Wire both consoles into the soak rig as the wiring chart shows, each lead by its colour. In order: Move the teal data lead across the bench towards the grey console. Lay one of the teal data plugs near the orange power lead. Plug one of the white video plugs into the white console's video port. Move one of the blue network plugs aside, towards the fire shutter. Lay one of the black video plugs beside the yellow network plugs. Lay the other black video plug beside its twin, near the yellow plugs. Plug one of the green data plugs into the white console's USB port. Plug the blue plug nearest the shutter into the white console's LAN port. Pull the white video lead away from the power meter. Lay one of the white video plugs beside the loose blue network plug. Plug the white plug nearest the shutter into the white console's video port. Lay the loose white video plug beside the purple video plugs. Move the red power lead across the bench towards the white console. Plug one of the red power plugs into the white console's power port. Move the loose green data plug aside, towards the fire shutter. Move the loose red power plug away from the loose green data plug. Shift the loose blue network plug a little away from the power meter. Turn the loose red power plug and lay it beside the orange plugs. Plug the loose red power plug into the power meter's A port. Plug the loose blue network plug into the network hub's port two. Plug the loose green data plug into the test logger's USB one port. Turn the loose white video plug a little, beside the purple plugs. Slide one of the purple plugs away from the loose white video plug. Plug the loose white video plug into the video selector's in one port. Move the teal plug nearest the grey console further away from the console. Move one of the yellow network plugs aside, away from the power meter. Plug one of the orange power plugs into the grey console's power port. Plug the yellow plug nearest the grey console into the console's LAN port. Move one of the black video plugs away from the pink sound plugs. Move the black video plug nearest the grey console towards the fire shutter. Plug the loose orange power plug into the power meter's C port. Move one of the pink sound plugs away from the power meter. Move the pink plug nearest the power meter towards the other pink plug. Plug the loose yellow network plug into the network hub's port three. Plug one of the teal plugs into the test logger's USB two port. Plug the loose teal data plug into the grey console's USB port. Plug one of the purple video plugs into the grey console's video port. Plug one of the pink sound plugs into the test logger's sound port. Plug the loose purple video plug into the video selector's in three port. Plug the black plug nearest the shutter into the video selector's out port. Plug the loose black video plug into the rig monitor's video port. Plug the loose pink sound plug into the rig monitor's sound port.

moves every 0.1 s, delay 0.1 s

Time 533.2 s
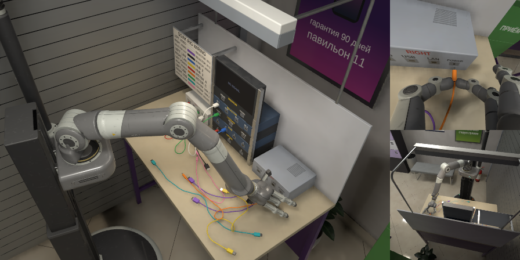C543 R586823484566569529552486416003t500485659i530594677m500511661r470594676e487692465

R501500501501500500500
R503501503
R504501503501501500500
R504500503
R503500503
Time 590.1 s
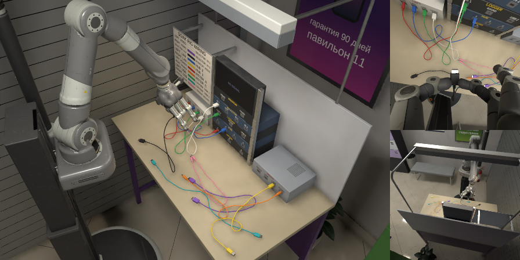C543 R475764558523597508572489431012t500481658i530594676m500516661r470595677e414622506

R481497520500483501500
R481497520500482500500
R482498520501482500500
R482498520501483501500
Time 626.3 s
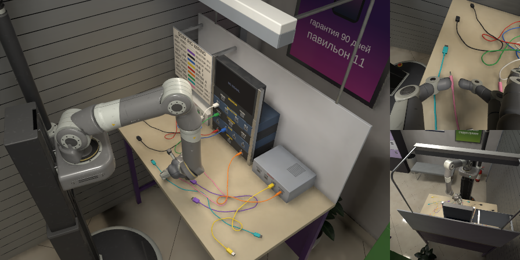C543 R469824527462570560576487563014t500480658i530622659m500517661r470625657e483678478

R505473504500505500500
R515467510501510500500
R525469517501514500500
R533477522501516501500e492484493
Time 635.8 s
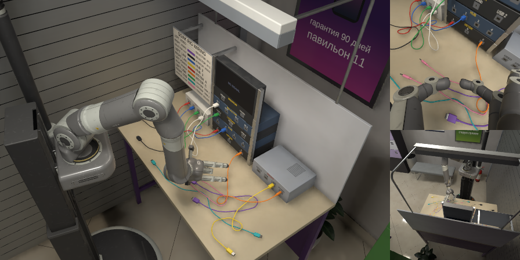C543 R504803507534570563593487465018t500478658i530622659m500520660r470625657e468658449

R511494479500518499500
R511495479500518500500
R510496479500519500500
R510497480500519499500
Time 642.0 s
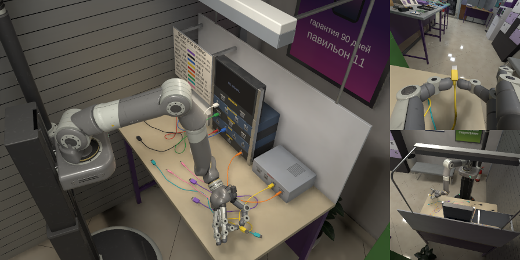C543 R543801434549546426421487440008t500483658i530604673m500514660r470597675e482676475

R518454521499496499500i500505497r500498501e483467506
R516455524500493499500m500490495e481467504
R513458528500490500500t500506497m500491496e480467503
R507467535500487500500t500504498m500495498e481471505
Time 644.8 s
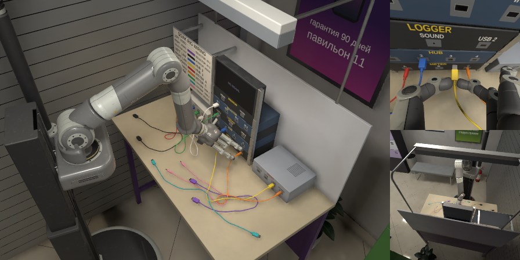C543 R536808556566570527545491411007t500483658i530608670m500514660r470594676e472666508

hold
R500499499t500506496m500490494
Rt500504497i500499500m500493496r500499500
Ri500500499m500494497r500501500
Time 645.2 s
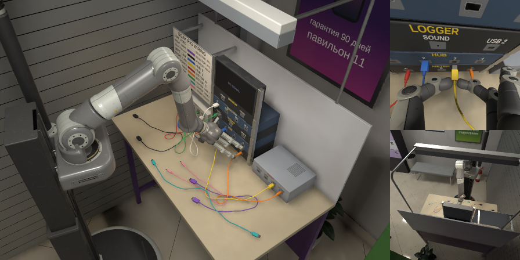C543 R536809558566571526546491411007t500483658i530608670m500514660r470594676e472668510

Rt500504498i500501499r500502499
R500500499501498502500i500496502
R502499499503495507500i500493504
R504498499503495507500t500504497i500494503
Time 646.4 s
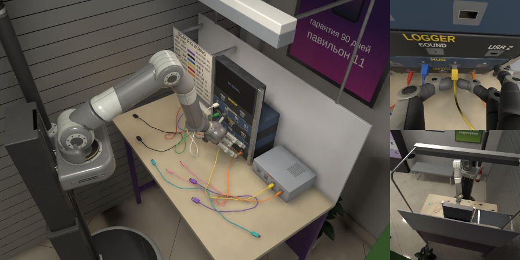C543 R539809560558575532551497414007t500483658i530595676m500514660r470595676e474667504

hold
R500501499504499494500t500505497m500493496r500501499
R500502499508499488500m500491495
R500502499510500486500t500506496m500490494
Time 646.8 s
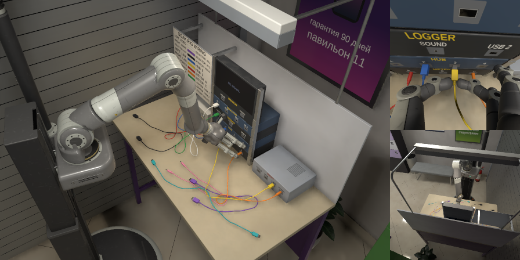C543 R539809559562570535551497414007t500483658i530595676m500514660r470595676e475669502

R500501500510500486500t500508495m500488493r500500501
R500501501510500485500t500509495m500486492r500499501
R500501501510500485500t500510494m500485491
R500501500510500485500t500511493m500483489
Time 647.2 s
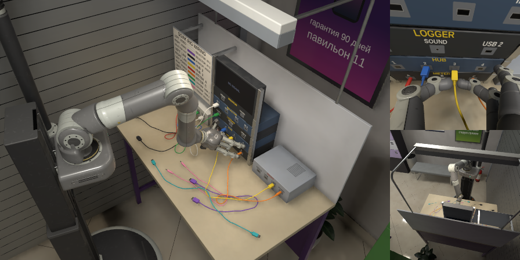C543 R539809560575550543551499414007t500483658i530595676m500514660r470595676e482681495

R501501500509500486500t500512492m500481488
R502501502506500491500i500499500e506525496
R503500503t500512493
R504499503
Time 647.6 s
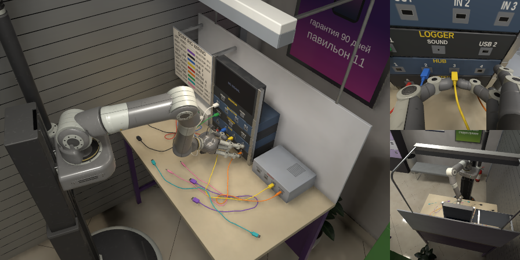C543 R540809560581533547551499414007t500483658i530594676m500514660r470595677e487694490

R505499503
R506500503
R506499503
R507499504
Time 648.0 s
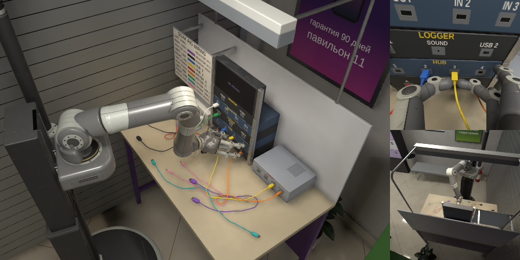C543 R541809561582533548551499414007t500483658i530594676m500514660r470595677e487695491

R508500505
R508500505
R509500506
hold
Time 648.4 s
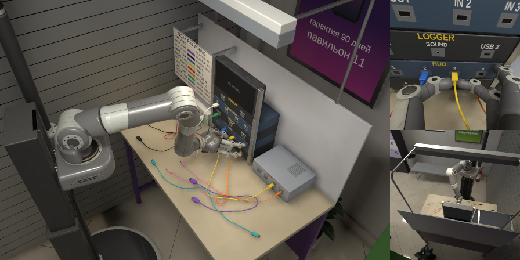C543 R542809562582533548551499414008t500483658i530594676m500514660r470595677e486695491

hold
R504500502t500506497m500490495
R502500501t500500499m500499500
R500500500t500498500m500501500
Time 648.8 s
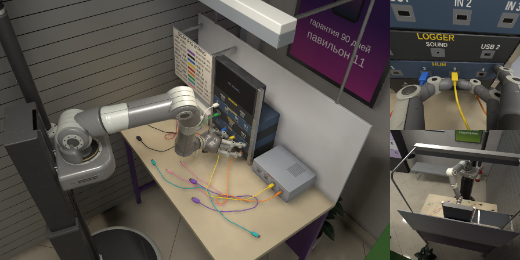C543 R542809561582533548551499414008t500483658i530594676m500514660r470595677e486695491

R498500499t500497500m500503500
R495498497t500496500m500505500
R493494495t500496500i500510495m500505500r500510495
R489485493t500497500i500516491m500504500r500517491
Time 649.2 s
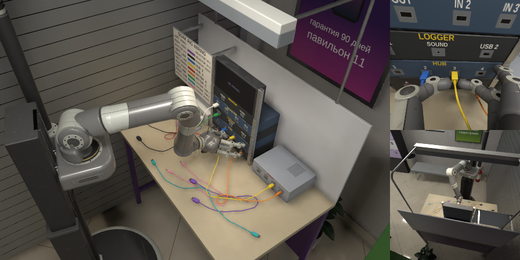C543 R541808561582533548551499414014t500480658i530594676m500517660r470595676e487694491

R484478491500499500500i500521488r500519489
R476473490499494501500i500516490r500516489
R470469489498489502500i500511493r500512491e488457489
R467469488497486502500i500509493r500509492
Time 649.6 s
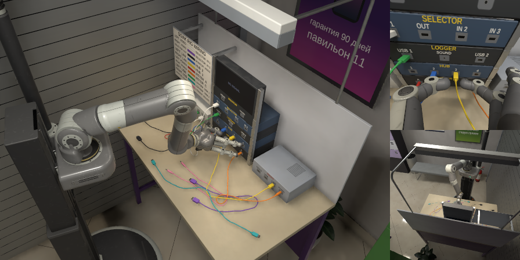C543 R532798557578534552556499417019t500478657i530616663m500520660r470617664e485685486

R465472490496483503500r500506495
R463475491495482503500r500503497
R462476491495482503500i500502498r500505496
R462479492495482502500r500503497
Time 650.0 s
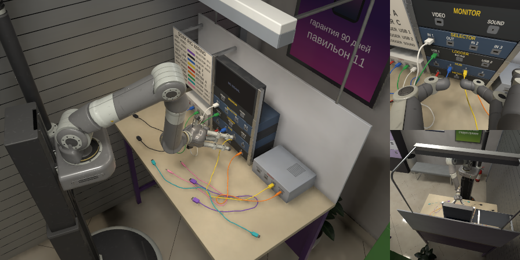C543 R516786553562541567574497433019t500478658i530624658m500520660r470622659e477665481

R464483493495481502500r500502498e477467494
R466488493495481502500
R468492494494481502500
R470497494494482501500
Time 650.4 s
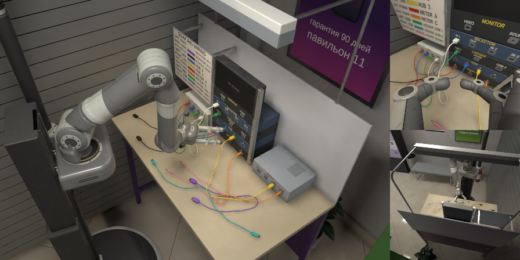C543 R499779550542548577589494456019t500478658i530624657m500520660r470625657e467650478

R471502494494482501500
R471507495494481501500
R472511495494481500500e499499506
R470516494495482499500e504504509
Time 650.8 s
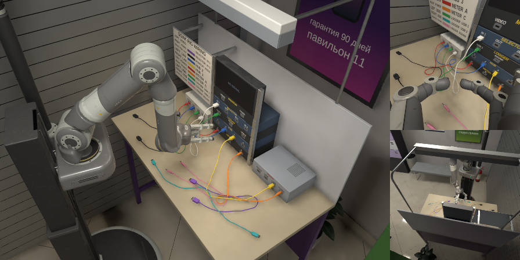C543 R486781547520555581598492482019t500478658i530625657m500520660r470625657e463645477

R467521494495482499500
R466527494494482499500
R465531495494482499500
R464534495495482498500
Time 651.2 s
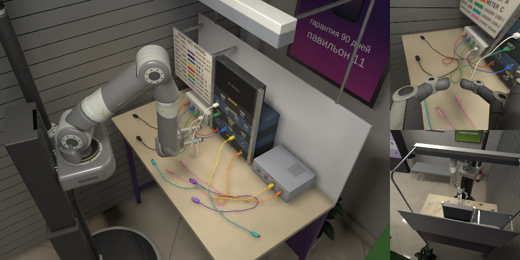C543 R471791545499561579599489509019t500478658i530625657m500520660r470625657e466649481

R465536495495483498500
R468538494495483498500
R470539495495484497500
R475540496496488498500e515534523
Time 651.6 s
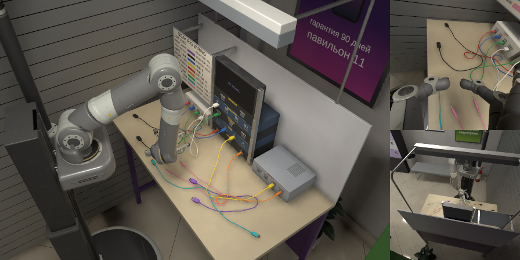C543 R455807542482566573592487536019t500478658i530625657m500520660r470625657e474661488

R481539497497493499500e514537519
R488534498498497499500
R494526499
R497514499
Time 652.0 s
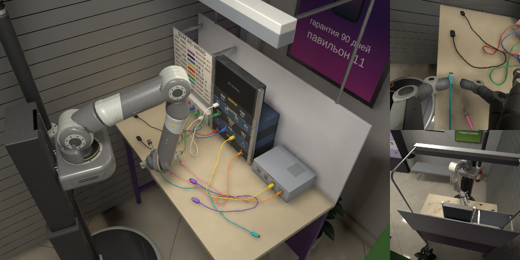C543 R448824541476569568588486545019t500478658i530625657m500520660r470625657e481677496

hold
hold
hold
R499505501500506500500
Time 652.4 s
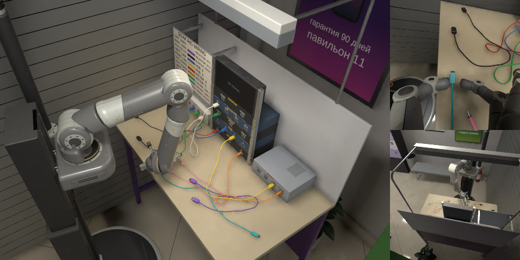C543 R447826541476569568588486545019t500478658i530625657m500520660r470625657e482681496

R498511502500511500500
R499512500500508500500
R500511499
R500509499
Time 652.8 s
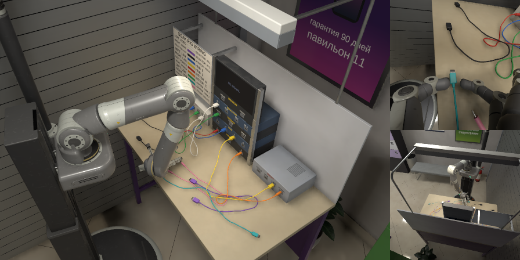C543 R447830541484569570593486535019t500478658i530625657m500520660r470625657e484686493

R500506499
hold
Rt500499501
Rr500499501
hold
Rt500503501m500496500
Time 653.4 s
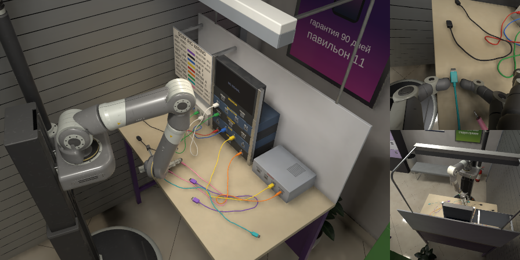C543 R447832541484569570593486535019t500478657i530625657m500520660r470625656e485689493

Rt500504501m500495500
R501501500
Rt500503500m500495500
Rt500503500m500495500
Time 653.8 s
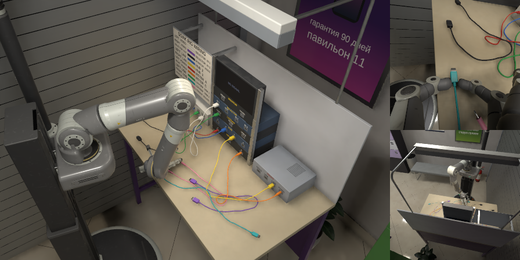C543 R447832541484569570593486535011t500482657i530625657m500516660r470625656e485689493

Rt500503500m500495500
Rt500499500i500499501m500498499
R501500500t500501499i500495504m500495497r500496504
R501497500t500503498i500493506m500492495r500493506
R500492500t500505497i500492506m500490494r500493506
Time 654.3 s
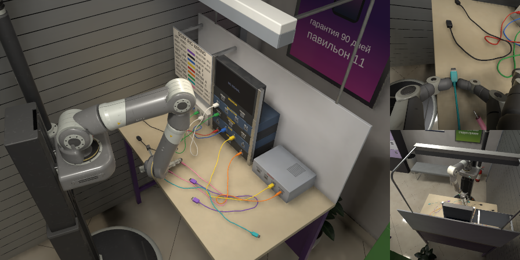C543 R447831541484569570593486535009t500482658i530622659m500514660r470624658e485688493

R501482499502500501500i500492506r500492506e497483495
R503473498505500502500i500492506m500492496r500492506e496480488
R506469497510500504500t500503499i500492505m500495498r500492506e499485476
R506468497514500506500t500504498i500492505m500494497r500492505e501494469
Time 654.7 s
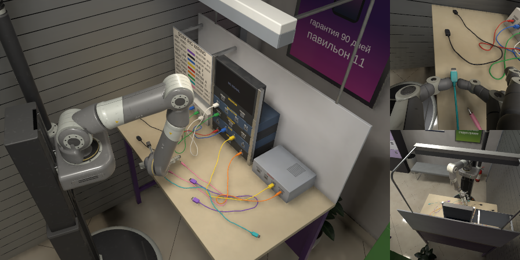C543 R448822541483565574593486534009t500482658i530612667m500514660r470614666e483682491

R507466496515500506500t500505498i500492505m500493497r500492505
R508463497514500506500t500505497i500492505m500492495r500492505
R511457498510500504500t500506497i500492504m500491495r500492505
R514452498506501502500i500492504m500490494r500494503
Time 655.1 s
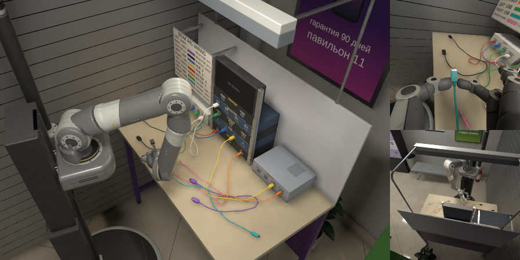C543 R451806539478548585594487531008t500482658i530602673m500514660r470604672e483677478

R517450498503504501500t500507496i500494503m500489494r500497501
R520451499501506501500r500498501
R525455500501509500500r500497501
R531460502501512500500e471463495
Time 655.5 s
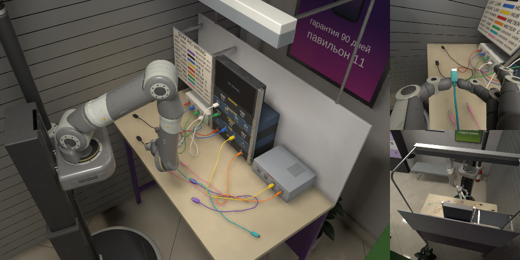C543 R460785539484546588596487524008t500482658i530595676m500514660r470599675e472657472

R538469504501514501500
R544480506501515501500r500498501
R549491507501517500500
R550498507501518500500
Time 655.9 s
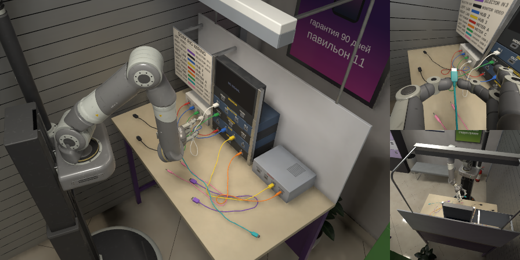C543 R478773541503546589599488503008t500482658i530595676m500514660r470595676e462644471

R547500506501518500500
R544500504500519500500
R539500502500519500500
R534500501500519500500e502501506
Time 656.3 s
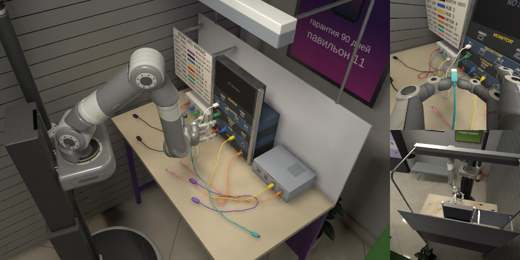C543 R499773543527545585596489476008t500482658i530595676m500514660r470595676e462645470

R529501499500520500500e501500509
R525500497500520500500
R523500495500519500500
R522500493500519500500
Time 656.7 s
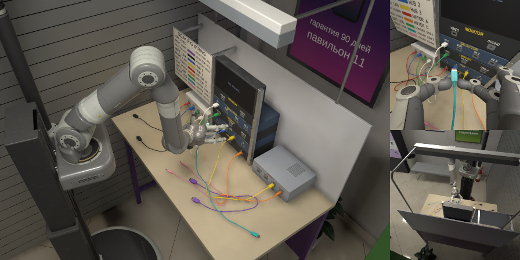C543 R512772542549545574586490449008t500482658i530595676m500514660r470595677e463645473

R520501490499519500500
R519501489499519500500
R518501487498519502500
R517502487496518504500
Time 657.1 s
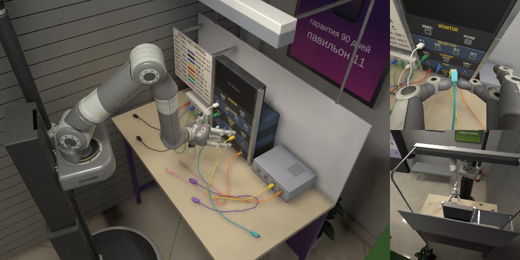C543 R522773537567546558568491428008t500482658i530595676m500514660r470595677e463645476

R519507493495517505500
R523513500495517507500
R528522509494514510500
R531528516493509511500
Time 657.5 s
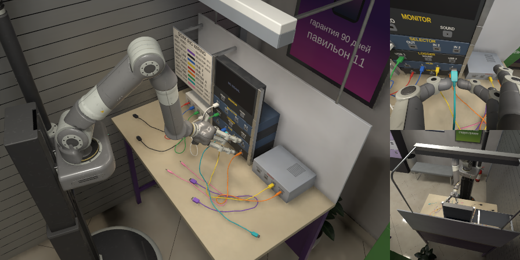C543 R531777534574556537549491413008t500482658i530595676m500514660r470595677e461644484

R530530521493504511500
R526528522494502510500
R520524520496501507500
R515518515497500503500
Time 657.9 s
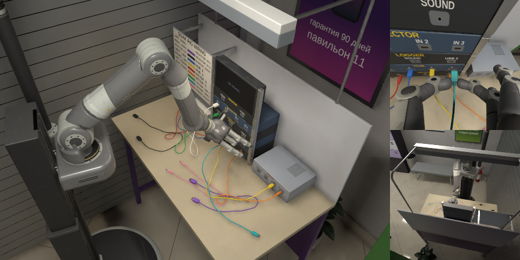C543 R544790543567570527545491411008t500482658i530595676m500514660r470595677e465651496

R508510507
hold
Rm500491495
R499500500t500504498i500499500m500494497r500499500
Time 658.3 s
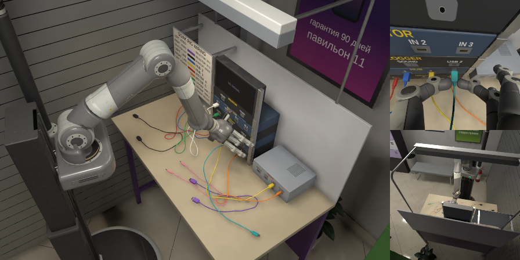C543 R547794546565571526545490411008t500482658i530595676m500514660r470595677e467656501

Ri500501499m500495498r500501499
Ri500503498r500504498
Ri500504498r500505498
Ri500504499
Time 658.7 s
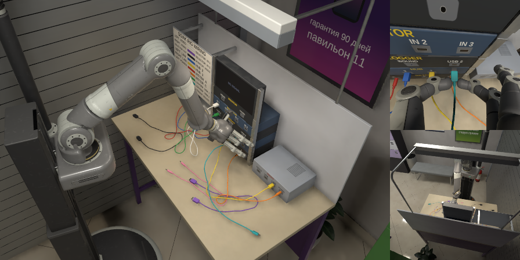C543 R547794546565571526545490411008t500482658i530596675m500514661r470596675e467656501

hold
hold
hold
Ri500500499r500501499
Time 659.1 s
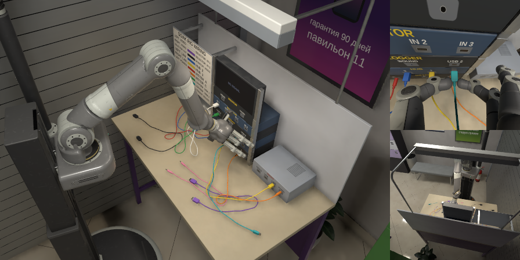C543 R547794546565571526545490411008t500482658i530600674m500514661r470599674e467656501

hold
hold
R502500500503497503500
R503499499505494505500
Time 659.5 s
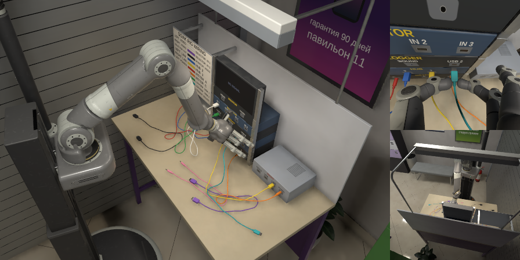C543 R547794546565571527546491412008t500482658i530599674m500514661r470600674e467656501

R504499497504496504500i500499501m500493496r500498501
R504499500t500505498i500497502m500492496r500497502
R503500504t500504498i500496502m500493496r500496502
R503500503i500498501m500494497r500498501
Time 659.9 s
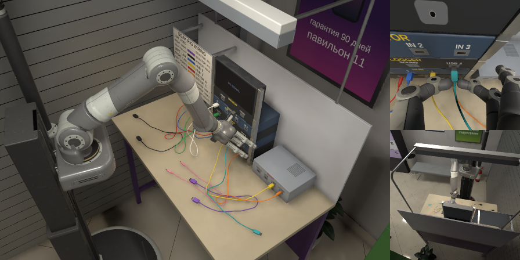C543 R548794546560573533550497414008t500482658i530598675m500514661r470598675e470657492

R504500501
R503499501r500501500
hold
Rm500493496
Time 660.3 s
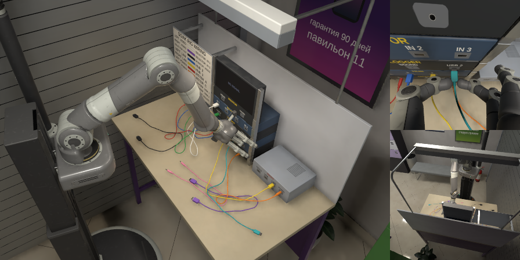C543 R549794547560573533551497414008t500482658i530597675m500514661r470597675e471657493

Rm500492496r500499500
Rt500505497i500499501m500491495r500498501
Rt500506496i500498501m500490494
R501501500501500497500t500508495i500499500m500486492
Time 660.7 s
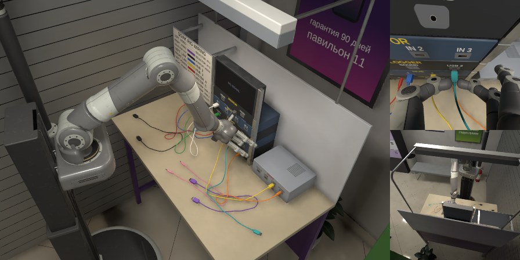C543 R549794547560573533551497414008t500482658i530597675m500514661r470596676e471657493

R501501500504501491500t500511494m500481489e506508496
R500501500507501487500m500482490r500499500
R499501500508501486500i500499501m500482489
R500501500509501487500t500512493m500481489
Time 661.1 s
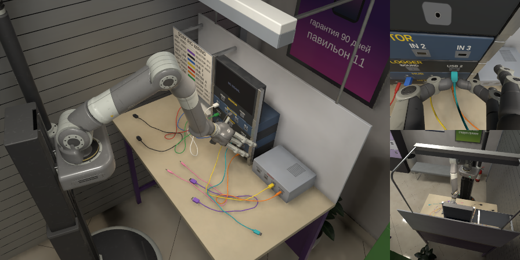C543 R549794547570561537549496413008t500482658i530596675m500514661r470595676e473661491

R500501500509500487500
R500502500509500486500
R501502500509500486500
R501501501508500488500
